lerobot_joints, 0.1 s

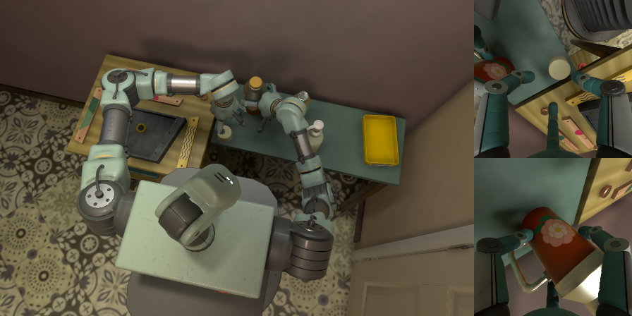R joints 27 13 -30 93 59 -80 6, 576 -32 69, 46 51 -73, 48 54 69, 82, tips 0 -44 145, 45 26 146, -44 24 146. L joints 72 22 -89 101 -141 105 -139, 456 58 114, 0 0 -100, -100 9 0, 67, tips 0 42 147, 36 -21 146, -36 -21 146. Torso joints 351. Base. Camera -32 -98 1238, 30 8 -95, 20 -98 -1
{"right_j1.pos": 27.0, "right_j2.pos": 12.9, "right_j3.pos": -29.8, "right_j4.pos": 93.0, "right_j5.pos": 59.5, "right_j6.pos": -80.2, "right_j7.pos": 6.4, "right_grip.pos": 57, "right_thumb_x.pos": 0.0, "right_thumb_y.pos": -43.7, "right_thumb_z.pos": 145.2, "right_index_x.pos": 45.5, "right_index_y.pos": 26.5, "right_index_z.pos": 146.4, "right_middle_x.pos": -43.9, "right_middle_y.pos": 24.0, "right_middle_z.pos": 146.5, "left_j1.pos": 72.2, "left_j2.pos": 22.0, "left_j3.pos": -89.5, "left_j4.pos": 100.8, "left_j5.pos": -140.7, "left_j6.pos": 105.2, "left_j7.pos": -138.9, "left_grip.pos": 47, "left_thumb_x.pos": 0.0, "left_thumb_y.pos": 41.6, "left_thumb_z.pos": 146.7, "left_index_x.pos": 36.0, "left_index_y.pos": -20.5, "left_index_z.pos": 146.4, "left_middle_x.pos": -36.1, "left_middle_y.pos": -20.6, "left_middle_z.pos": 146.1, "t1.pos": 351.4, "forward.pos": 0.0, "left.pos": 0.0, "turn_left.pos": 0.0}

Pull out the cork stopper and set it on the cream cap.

{"right_j1.pos": 26.4, "right_j2.pos": 12.8, "right_j3.pos": -29.8, "right_j4.pos": 92.4, "right_j5.pos": 59.0, "right_j6.pos": -78.8, "right_j7.pos": 5.3, "right_grip.pos": 47, "right_thumb_x.pos": 0.0, "right_thumb_y.pos": -36.7, "right_thumb_z.pos": 145.3, "right_index_x.pos": 18.5, "right_index_y.pos": 10.5, "right_index_z.pos": 140.4, "right_middle_x.pos": -16.9, "right_middle_y.pos": 13.0, "right_middle_z.pos": 140.5, "left_j1.pos": 79.5, "left_j2.pos": 18.2, "left_j3.pos": -87.9, "left_j4.pos": 94.5, "left_j5.pos": -135.0, "left_j6.pos": 108.7, "left_j7.pos": -143.1, "left_grip.pos": 48, "left_thumb_x.pos": 0.0, "left_thumb_y.pos": 42.0, "left_thumb_z.pos": 146.2, "left_index_x.pos": 36.8, "left_index_y.pos": -21.2, "left_index_z.pos": 146.4, "left_middle_x.pos": -36.1, "left_middle_y.pos": -21.1, "left_middle_z.pos": 146.0, "t1.pos": 351.2, "forward.pos": 0.0, "left.pos": 0.0, "turn_left.pos": 0.0}
